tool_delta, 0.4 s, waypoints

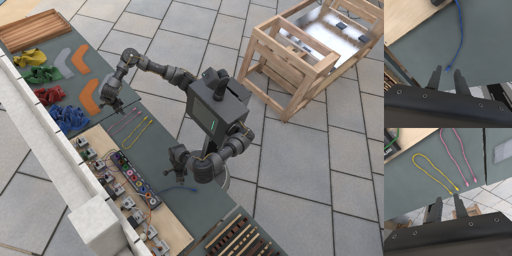R -323 1502 1117, 29 94 16, -49 0 87, 27. L 89 1600 682, 19 97 -15, -5 16 99, 30. Base. Camera 1745, 8 83 56, 100 -9 0

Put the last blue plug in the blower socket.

R500501500 L434506578495458529500 B500500500
